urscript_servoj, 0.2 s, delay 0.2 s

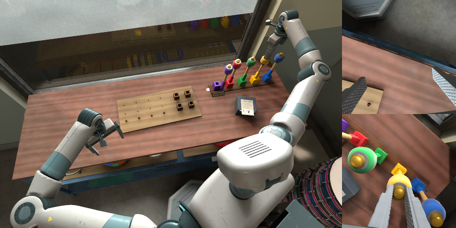R joints 69 82 -55 58 -100 101 -27, 452 -831 267, 0 0 -100, 3 -100 0, 22. L joints 90 46 -86 110 -88 94 -116, 570 234 253, 0 0 -100, 0 100 0, 128. Torso joints 750. Base. Camera 99 210 1176, 39 -30 -87, -62 -78 -1
servoj([1.2073, 1.4226, -0.9549, 1.0198, -1.7538, 1.7549, -0.4705]) # right
rq_move(210) # right
servoj([1.5777, 0.7998, -1.5034, 1.9232, -1.5427, 1.6369, -2.0169]) # left
rq_move(0) # left
set_torso([0.750])
set_base([0.000, 0.000, 0.0000])

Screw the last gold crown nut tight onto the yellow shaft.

servoj([1.1915, 1.4163, -0.9306, 1.0127, -1.7630, 1.7622, 0.1552]) # right
rq_move(254) # right
set_base([0.000, 0.000, 0.0003])
